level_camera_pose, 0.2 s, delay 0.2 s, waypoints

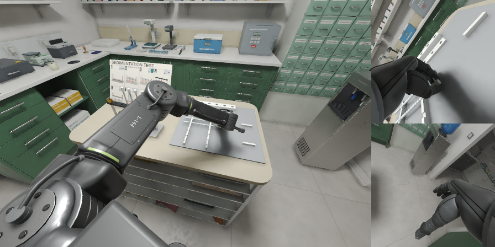R 479 284 47, 0 100 0, 87 0 50, 81, tips 13 -10 103, 18 89 104, 3 90 105, -11 90 102, -24 88 86. L 187 506 537, -9 97 23, -24 20 -95, 8, tips 13 -30 104, 19 -50 105, 5 -50 105, -8 -33 49, -17 -32 45. Base. Head 31 42. Camera 1395, 0 67 74, 100 0 0
R620571262500600500587500550081t500500500i500500500m500500500r500500500l500500500 L547627384491597523476520405008t500500500i500500500m500500500r500500500l500500500 B500500500 E500500

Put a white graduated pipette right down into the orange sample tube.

L546619384492597522476520405000t501492498i499504499m500504498l501500500
